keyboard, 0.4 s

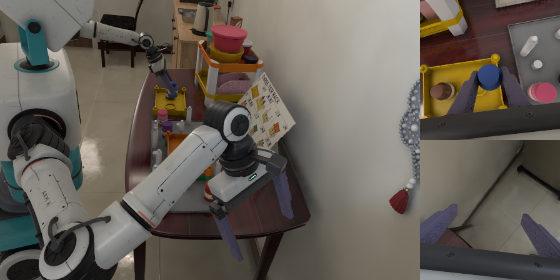R 168 517 429, 41 91 -10, -75 27 -60, 128. L -85 724 1388, 50 87 4, 9 -1 -100, 44. Base. Camera 1626, 7 58 81, 99 -12 0

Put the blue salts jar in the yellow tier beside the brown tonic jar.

L> a7 f40 w37 x11
